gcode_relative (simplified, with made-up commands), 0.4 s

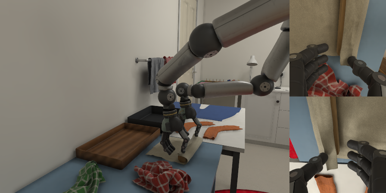R 508 -130 57, -21 1 -98, 98 -6 -21, 36, tips 0 -28 145, 23 26 147, 0 26 147, -23 26 146. L 521 74 57, -21 0 -98, -98 5 21, 36, tips 0 27 145, 23 -26 147, 0 -26 147, -23 -26 147. Camera 283 869 448, 43 -88 -19, -90 -44 0

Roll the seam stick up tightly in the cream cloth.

T1 G91 G1 X4.9 Y0.3 Z-1.1 A-0.3 B-1.6 C0.0 S36.4
T2 G91 G1 X5.5 Y-0.5 Z-0.2 A0.3 B-1.6 C-0.2 S36.3
